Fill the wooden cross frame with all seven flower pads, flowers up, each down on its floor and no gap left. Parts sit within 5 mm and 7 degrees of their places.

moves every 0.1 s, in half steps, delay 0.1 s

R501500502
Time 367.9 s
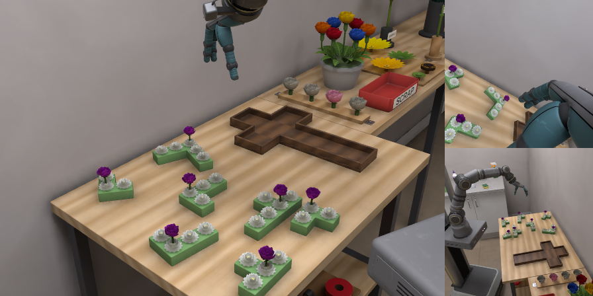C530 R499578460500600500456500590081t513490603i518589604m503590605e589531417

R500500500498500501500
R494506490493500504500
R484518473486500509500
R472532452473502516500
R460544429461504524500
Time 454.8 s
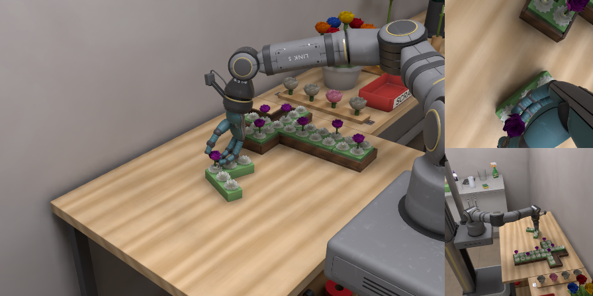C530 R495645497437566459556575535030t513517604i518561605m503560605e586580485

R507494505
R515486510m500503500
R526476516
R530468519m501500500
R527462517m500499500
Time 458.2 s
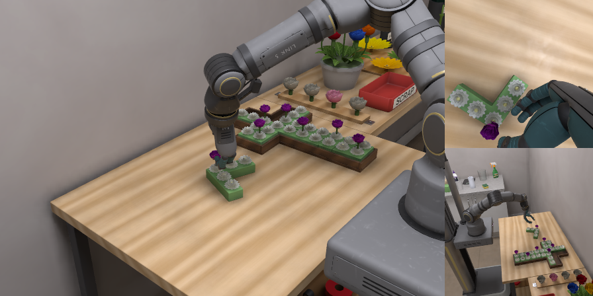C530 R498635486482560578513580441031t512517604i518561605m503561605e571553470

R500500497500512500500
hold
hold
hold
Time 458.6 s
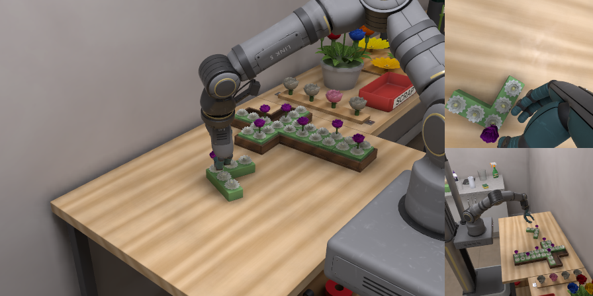C530 R498635485486560579510580441031t512517604i518561605m503561605e569553470

hold
R498512513
R496526526
R493540544
R492548553
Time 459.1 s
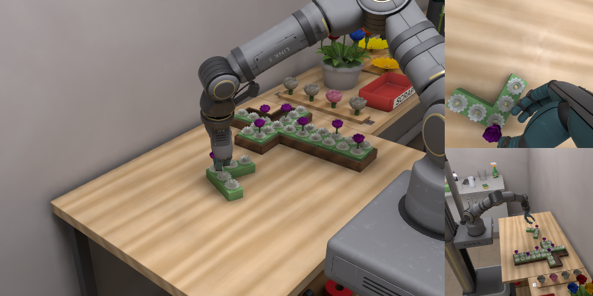C530 R497638489486560579510580441031t512517604i518561605m503561605e568556471

R491544550
R492536541
R496522526
hold
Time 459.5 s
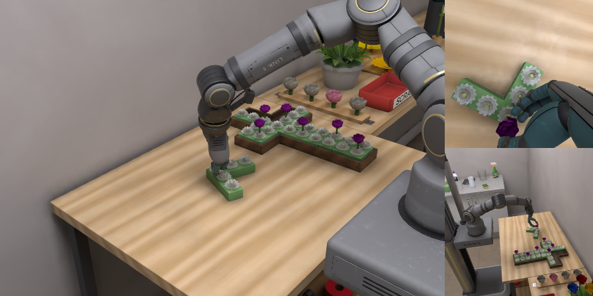C530 R496644496486560578510580440031t512517604i518561605m503561605e567561473

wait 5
R500498500
hold
hold
Rt500505500i500495500m500495500
R500500500
Rt500505500i500495500m500494500
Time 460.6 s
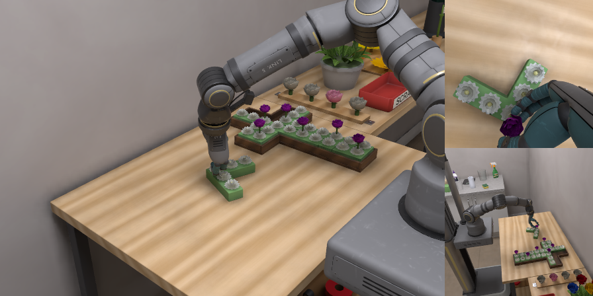C530 R495645496486560579510580441027t513519604i518559605m503559606e567561473

Rt500504500i500495500m500494500
Rt500504500i500495500m500494500
Rt500504500i500497500m500494500
Rt500501499m500499499
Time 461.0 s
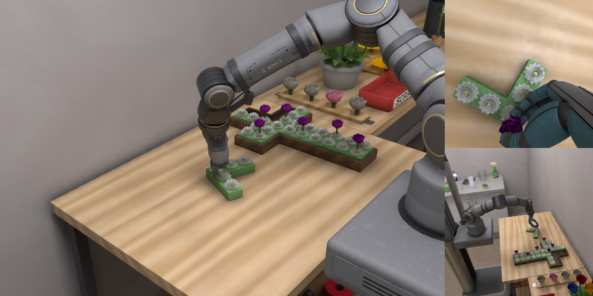C530 R495645496486560579510580441018t513523605i518554606m503553606e566561473

R500496500t501506499i500497499m500499499
R502480501t501508498i499495499
R502456501500498500500m500497499
R500422503500492500500t500508498i499495498
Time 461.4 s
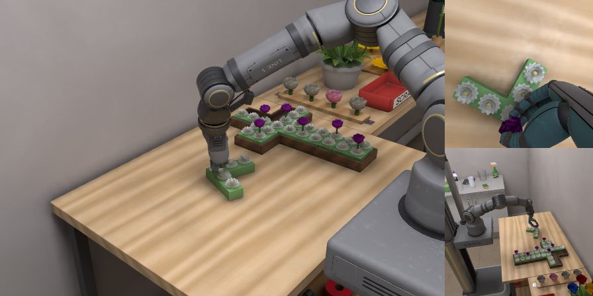C530 R495643496486560579510580441017t513524605i518553606m503552605e567560473

R496396502500484500500i500494498e530464489
R489390505500468500500
R484400508502454501500
R480428510502436501500
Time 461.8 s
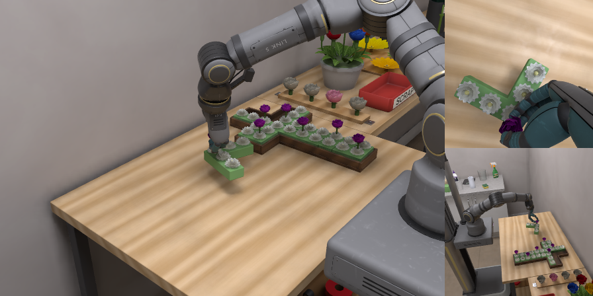C530 R494628497478560577517580442016t513524605i518553605m503552605e572554472

R475456511503426500500
R472480512502418501500
R470492515503416502500
R470498515502414504500
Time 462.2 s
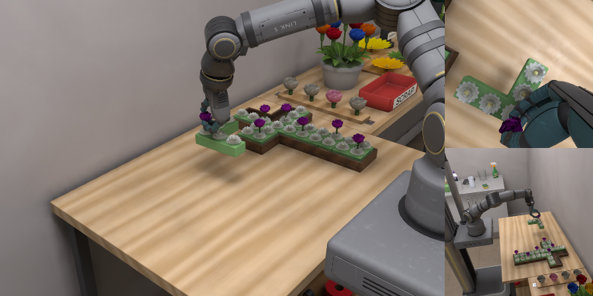C530 R489621498449560562538580454016t513524605i518553605m503552605e577555474

R470498515502414504500
R468498517502414504500
R467500518502414504500
R467500518500414503500
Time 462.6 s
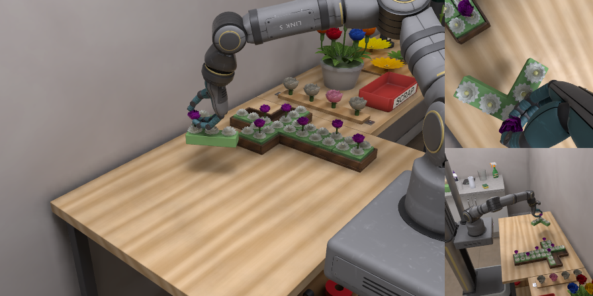C530 R483620499425558532553581477016t513524605i518553605m503552605e580562478

R466500517500414503500
R464500516500412503500
R461500516500414503500
R464500516500418503500
